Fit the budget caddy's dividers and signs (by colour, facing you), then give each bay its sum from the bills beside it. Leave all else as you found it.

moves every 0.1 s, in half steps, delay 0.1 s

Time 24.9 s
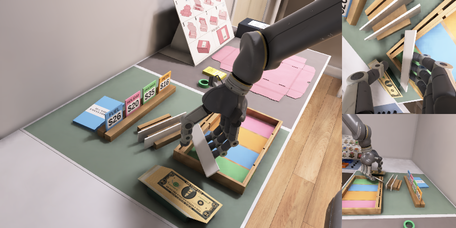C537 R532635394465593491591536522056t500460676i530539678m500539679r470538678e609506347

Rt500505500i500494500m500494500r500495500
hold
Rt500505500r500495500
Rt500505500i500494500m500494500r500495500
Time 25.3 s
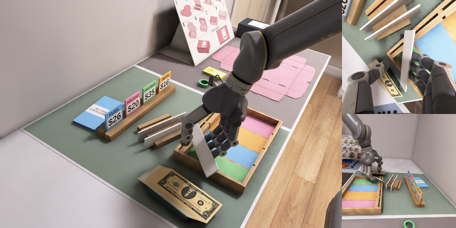C537 R532635394465593491591536522048t500463676i530534678m500534679r470535678e609506346

Rt500505500i500494500m500494500r500495500
Rt500505500i500494500m500494500r500495500
Rt500505500i500494500m500494500r500495500
Rt500505500i500494500m500494500r500495500
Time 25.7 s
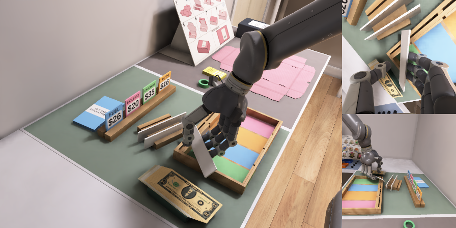C537 R532635394465593491591536522037t500468676i530528678m500528679r470529678e609506346

Rt500505500i500494500m500494500r500495500
Rt500505500i500494500m500493500r500495500
Rt500505500i500494500m500493500r500495500
Rt500505500i500494500m500493499r500495500
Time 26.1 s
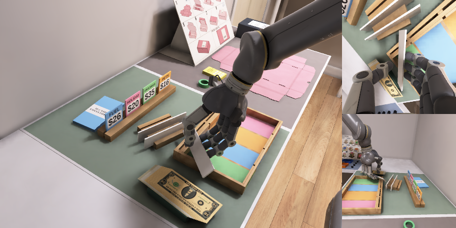C537 R532635394465593491591536522025t500473676i530521678m500521679r470524678e609506346

Rt500505500i500494500m500493499r500495500
Rt500505500i500494500m500494500r500495500
Rt500505500i500494500m500494500r500495500
Rt500505500i500494500m500495500r500494500
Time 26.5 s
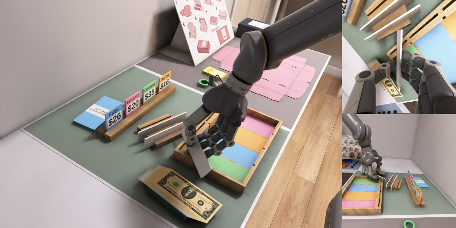C537 R532635394465593491591536522012t500479676i530514679m500514678r470518678e609506346

Rt500505500i500494500m500494500r500494500
Rt500505500i500495500m500495500r500494500
Rt500505500r500494500
Rt500501500i500498499m500498499r500494500
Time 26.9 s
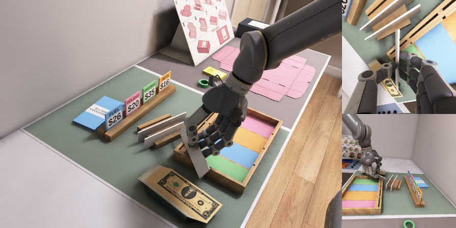C537 R532635394465593491591536522002t500483676i530508679m500509679r470511678e609506346

Rt500506497i500495498m500495498r500497498
Rt500516492i500491495m500490495r500494496
Rt500525487i500487493m500486493r500490494
hold
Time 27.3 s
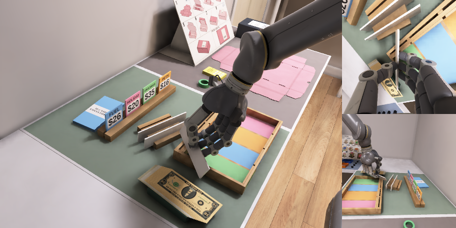C537 R532635394465593491591536522000t500485675i530506678m500507678r470509677e609506346

Ri500488495r500489495
hold
Rm500486494
hold
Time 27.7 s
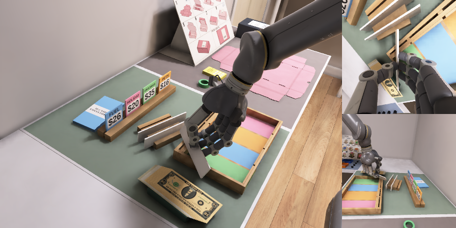C537 R532635394465593491591536522000t500486675i530506677m500507678r470509677e609506346

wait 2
R500498500
R500488500
R502476501503496499500
R510474503506488492500
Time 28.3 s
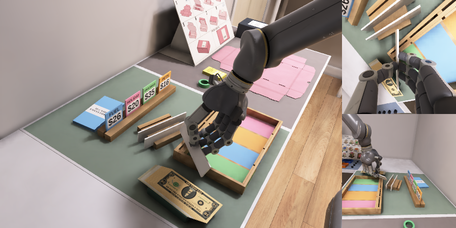C537 R532632394466594492591535523000t500486675i530506678m500507678r470509677e610506345

R518480504509480487500
R522488506512476486500
R522492504512474484500
R522494504513472482500
